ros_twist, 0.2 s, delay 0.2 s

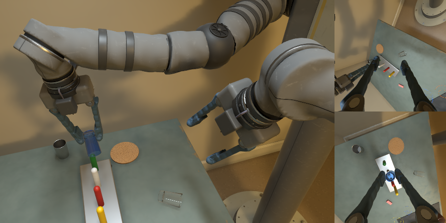R 662 -305 976, -15 1 -99, -82 55 13, 29. L 518 -60 1056, -3 -55 -84, 12 83 -55, 68. Camera 827 177 1438, -51 -58 -63, -76 66 0

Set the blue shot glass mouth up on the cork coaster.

right_twist: {linear: {x: 0.008, y: 0.049, z: 0.022}, angular: {x: 0.65, y: -0.13, z: -0.19}}
right_gripper: {position: 0.001}
left_twist: {linear: {x: 0.113, y: -0.057, z: -0.034}, angular: {x: -0.62, y: 0.14, z: 0.34}}
left_gripper: {position: 0.068}
